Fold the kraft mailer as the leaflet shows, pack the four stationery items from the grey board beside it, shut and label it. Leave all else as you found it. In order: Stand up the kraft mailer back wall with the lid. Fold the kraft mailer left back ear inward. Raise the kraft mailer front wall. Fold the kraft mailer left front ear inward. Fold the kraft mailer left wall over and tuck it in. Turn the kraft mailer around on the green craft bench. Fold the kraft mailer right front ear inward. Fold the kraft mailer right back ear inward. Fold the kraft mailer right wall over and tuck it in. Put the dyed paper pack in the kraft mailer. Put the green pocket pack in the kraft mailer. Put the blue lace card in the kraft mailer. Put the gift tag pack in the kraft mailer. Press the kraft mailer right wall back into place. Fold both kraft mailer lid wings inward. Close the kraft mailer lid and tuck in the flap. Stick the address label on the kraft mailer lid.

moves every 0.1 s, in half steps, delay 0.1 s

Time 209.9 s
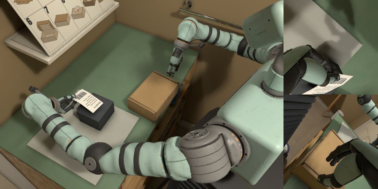C551 R539687439500600500444500417031t513518605i518561605m504561605e619663458 L431689400553517583509402515000t512467604i518459605m503457605e471660322

L517472491
hold
hold
hold
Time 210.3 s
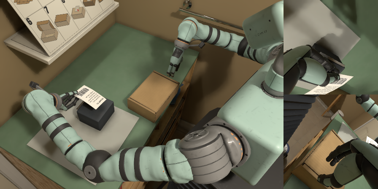C551 R539687439500600500444500417031t513518605i518561605m504561605e619663458 L435680398552518583509402515000t512467604i518459605m503457605e471661317

hold
L539494513503502504500
L575492528505504507500
L586492532506504509500
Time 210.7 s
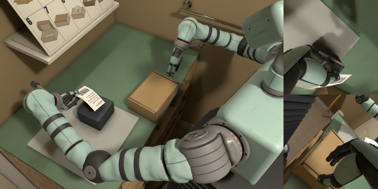C551 R539687439500600500444500417031t513518605i518561605m504561605e619663458 L438680400553517583510402514000t512467604i518459605m503457605e472663316

L586494534506504509500e526538499
L586494534506504509500e527536505
L586494534505504507500e526532509
L586494534505506507500e525528512
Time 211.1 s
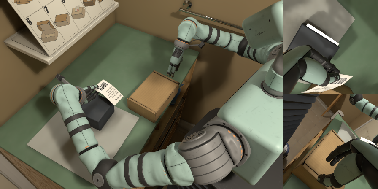C551 R539687439500600500444500417031t513518605i518561605m504561605e619663458 L457679407554518582518402510000t512467604i518459605m503457605e477671314

L586494534506506509500e525526516
L586498534506504509500e528526517
L586500532508504509500e530526521
L584500533506506509500e531526525
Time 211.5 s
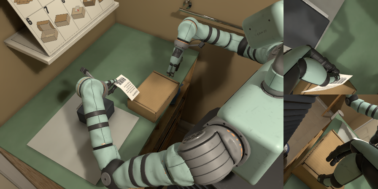C551 R539687439500600500444500417031t513518605i518561605m504561605e619663458 L475679415555518581525403505000t512467604i518459605m503457605e483677317

L584502533506506509500
L586502534506504509500
L582502533506504509500
L566512524505504507500
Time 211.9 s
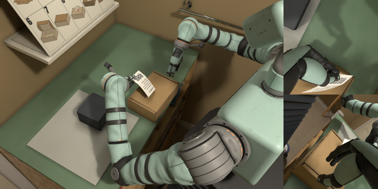C551 R539687439500600500444500417031t513518605i518561605m504561605e619663458 L494680423557519580532405500000t512467604i518459605m503457605e490682322

L548524517503502506500
L532536510e536522507
L520542506
L509530502
